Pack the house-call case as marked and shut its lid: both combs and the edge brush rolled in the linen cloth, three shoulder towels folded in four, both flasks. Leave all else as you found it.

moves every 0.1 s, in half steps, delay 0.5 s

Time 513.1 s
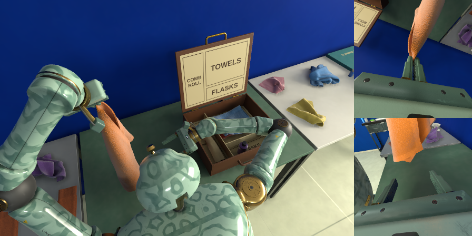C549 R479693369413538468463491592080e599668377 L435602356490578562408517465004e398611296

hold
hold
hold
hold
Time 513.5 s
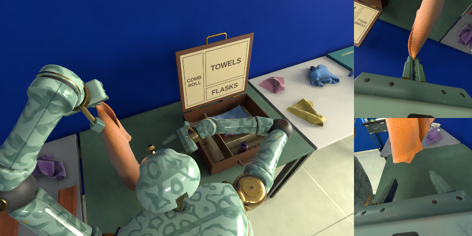C549 R479693369413538468463491592080e599668377 L435602356490578562408517465004e398611296

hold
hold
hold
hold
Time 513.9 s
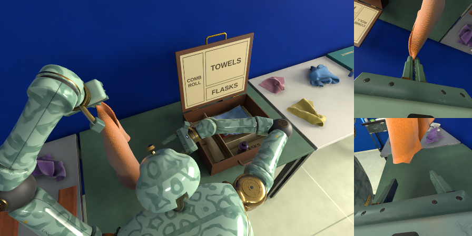C549 R479693369413538468463491592080e599668376 L435602356490578562408517465004e398611296

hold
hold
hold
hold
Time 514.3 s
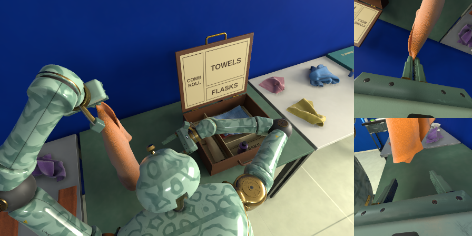C549 R479693369413538468463491592080e599668376 L435602356490578562408517465004e398611296

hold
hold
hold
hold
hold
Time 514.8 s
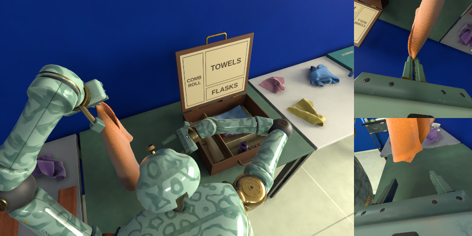C549 R479693369413538468463491592080e599668376 L435602356490578562408517465004e398611296

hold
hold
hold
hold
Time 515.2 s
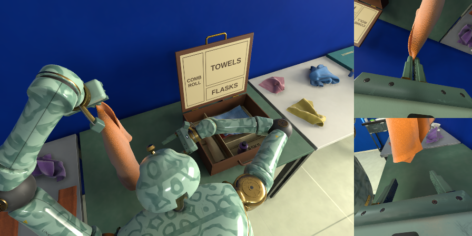C549 R479693369413538468463491592080e599668376 L435602356490578562408517465004e398611296

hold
R496496512498494500500
R490492525496486499496
R482488538496478499500
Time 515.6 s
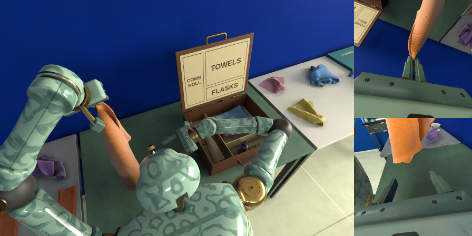C549 R479693369413538468463491592080e599668376 L435602356490578562408517465004e398611296

R476482547494472499500
R474482547494468499500
R473484540494468499495
R474486534494470499500
R477490529494470499497
